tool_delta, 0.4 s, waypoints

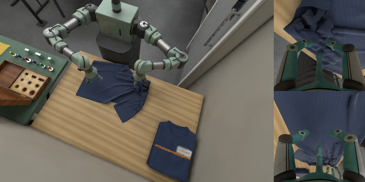R -284 918 411, 9 99 -4, 73 -4 69, 60, tips 0 -40 146, 32 19 146, -33 19 147. L 47 936 411, -5 100 2, -51 -1 -86, 44, tips 0 30 147, 26 -14 147, -26 -15 146. Base. Camera 1822, 4 94 33, 100 -4 0

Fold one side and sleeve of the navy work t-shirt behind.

R518430503503505514491t500506500i496497499m505498499 L529528495499495500497t500498499i499501500m502501500 B501500500
